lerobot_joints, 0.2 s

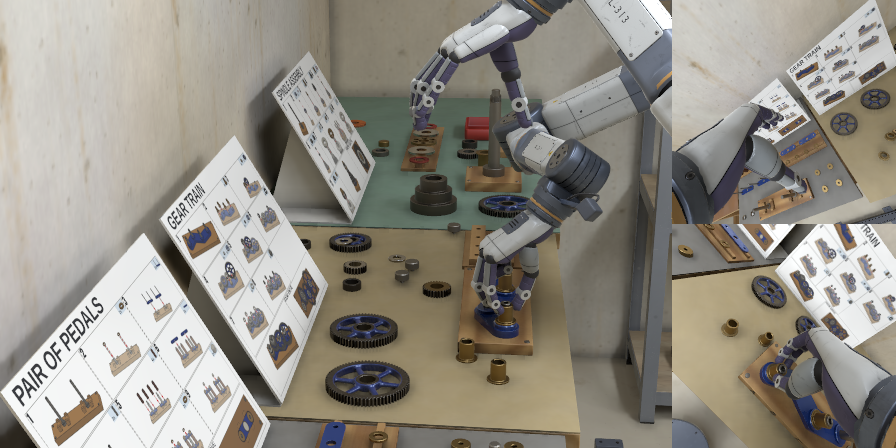R joints 60 16 -90 123 24 -95 83, 391 58 66, 0 0 -100, 96 29 0, 14, tips 15 32 124, 24 61 125, 6 62 125, -10 42 56, -22 42 51. L joints 99 75 -55 119 88 -100 42, 440 337 418, 0 0 -100, -100 0 0, 96, tips 15 12 123, 21 -106 124, 4 -106 125, -13 -107 122, -28 -104 102. Torso joints 712. Base. Camera 415 1590 727, 14 -93 -33, -99 -14 -2
{"right_j1.pos": 60.2, "right_j2.pos": 15.8, "right_j3.pos": -90.3, "right_j4.pos": 122.5, "right_j5.pos": 24.0, "right_j6.pos": -95.1, "right_j7.pos": 83.2, "right_grip.pos": 15, "right_thumb_x.pos": 14.9, "right_thumb_y.pos": 32.3, "right_thumb_z.pos": 123.5, "right_index_x.pos": 24.1, "right_index_y.pos": 61.1, "right_index_z.pos": 125.0, "right_middle_x.pos": 5.8, "right_middle_y.pos": 61.7, "right_middle_z.pos": 124.7, "right_ring_x.pos": -10.0, "right_ring_y.pos": 42.4, "right_ring_z.pos": 56.0, "right_little_x.pos": -22.0, "right_little_y.pos": 42.0, "right_little_z.pos": 51.0, "left_j1.pos": 98.9, "left_j2.pos": 74.8, "left_j3.pos": -55.0, "left_j4.pos": 119.3, "left_j5.pos": 87.5, "left_j6.pos": -100.2, "left_j7.pos": 42.2, "left_grip.pos": 100, "left_thumb_x.pos": 15.1, "left_thumb_y.pos": 12.0, "left_thumb_z.pos": 123.1, "left_index_x.pos": 21.1, "left_index_y.pos": -105.7, "left_index_z.pos": 124.2, "left_middle_x.pos": 4.0, "left_middle_y.pos": -106.2, "left_middle_z.pos": 125.3, "left_ring_x.pos": -12.5, "left_ring_y.pos": -106.9, "left_ring_z.pos": 121.5, "left_little_x.pos": -28.1, "left_little_y.pos": -104.4, "left_little_z.pos": 102.2, "t1.pos": 711.6, "forward.pos": 0.0, "left.pos": 0.0, "turn_left.pos": 0.0}

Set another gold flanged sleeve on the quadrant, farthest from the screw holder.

{"right_j1.pos": 60.2, "right_j2.pos": 15.8, "right_j3.pos": -90.3, "right_j4.pos": 122.5, "right_j5.pos": 24.0, "right_j6.pos": -95.2, "right_j7.pos": 83.2, "right_grip.pos": 19, "right_thumb_x.pos": 15.0, "right_thumb_y.pos": 29.2, "right_thumb_z.pos": 123.6, "right_index_x.pos": 24.1, "right_index_y.pos": 64.1, "right_index_z.pos": 125.0, "right_middle_x.pos": 5.8, "right_middle_y.pos": 64.7, "right_middle_z.pos": 124.8, "right_ring_x.pos": -10.2, "right_ring_y.pos": 42.6, "right_ring_z.pos": 55.9, "right_little_x.pos": -21.6, "right_little_y.pos": 42.1, "right_little_z.pos": 50.9, "left_j1.pos": 98.8, "left_j2.pos": 74.8, "left_j3.pos": -55.0, "left_j4.pos": 119.4, "left_j5.pos": 87.5, "left_j6.pos": -100.2, "left_j7.pos": 42.1, "left_grip.pos": 100, "left_thumb_x.pos": 15.1, "left_thumb_y.pos": 12.0, "left_thumb_z.pos": 123.1, "left_index_x.pos": 21.1, "left_index_y.pos": -105.7, "left_index_z.pos": 124.2, "left_middle_x.pos": 4.0, "left_middle_y.pos": -106.2, "left_middle_z.pos": 125.3, "left_ring_x.pos": -12.5, "left_ring_y.pos": -106.9, "left_ring_z.pos": 121.5, "left_little_x.pos": -28.1, "left_little_y.pos": -104.4, "left_little_z.pos": 102.2, "t1.pos": 711.6, "forward.pos": 0.0, "left.pos": -0.2, "turn_left.pos": 0.0}
